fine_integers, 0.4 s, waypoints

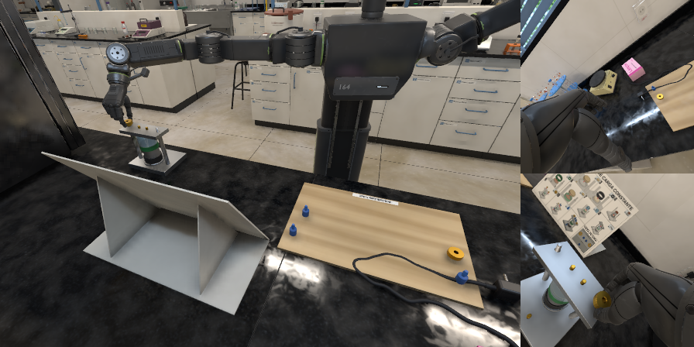R 256 -767 1063, 1 1 -100, 100 -2 1, 15, tips 12 18 105, 13 55 106, 6 38 58, -9 34 52, -18 34 47. L 443 290 1239, 0 0 -100, -100 0 0, 81, tips 13 10 103, 18 -89 104, 3 -90 105, -11 -90 102, -24 -88 86. Base. Camera 993 -233 1424, -79 -11 -60, -11 99 -5
25598,-76739,106292,-22413,-21974,-235,1549,1158,1828,10537,1334,5505,10598,550,3768,5833,-854,3441,5160,-1778,3376,4707,44345,28985,123870,22218,-22194,-21,8060,1262,1033,10331,1775,-8903,10426,337,-8952,10525,-1056,-9012,10209,-2367,-8787,8574,0,0,0

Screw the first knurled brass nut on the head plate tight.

25586,-76740,106277,-22420,-21961,-229,2169,815,1448,10463,1712,5887,10532,550,3764,5750,-864,3442,5087,-1811,3382,4639,44336,28983,123874,22219,-22195,-3,8060,1261,1033,10331,1775,-8903,10426,337,-8952,10525,-1056,-9012,10209,-2367,-8787,8574,3,14,4
